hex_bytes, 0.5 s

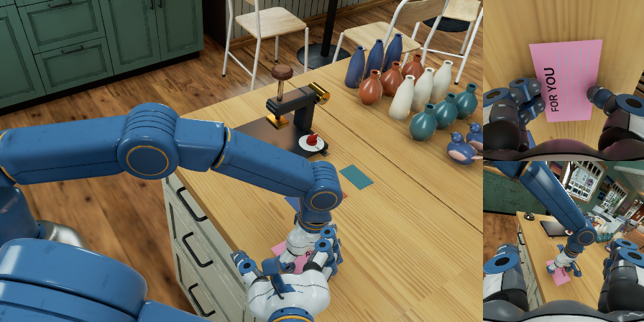R 76 541 380, 3 14 99, 95 -32 2, 115, tips 0 -72 116, 15 70 117, -15 70 117. L 152 787 542, -1 100 -1, -84 -1 -54, 54, tips 0 41 110, 15 -36 111, -15 -36 111. Camera 804, 1 68 73, 100 -2 0

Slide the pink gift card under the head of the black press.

8008008008008008000008008008008008008008008008007957E56A4800800800A908007CE7F37FF7EA8008007EA800
